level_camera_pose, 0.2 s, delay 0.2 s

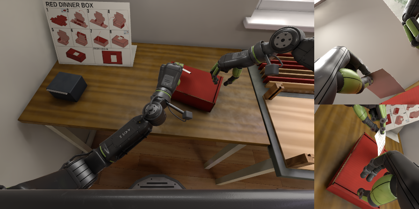R 248 449 393, 0 100 -1, -91 1 41, 20, tips 15 29 124, 23 64 125, 6 65 125, -10 40 66, -22 39 59. L 89 430 439, 34 46 82, -17 89 -43, 0, tips 16 -45 124, 18 -55 125, 7 -45 63, -10 -43 56, -22 -42 51. Base. Head 0 57. Camera 1407, 0 84 54, 100 0 0
R562612348500600499409501541020t500500500i500500500m500500500r500500500l500500500 L522608360534546582483589457000t500500500i500500500m500500500r500500500l500500500 B500500500 E500500

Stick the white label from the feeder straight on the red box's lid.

R564613362501600499410501543021 L537616363536547581482589457000t501490496i501514494
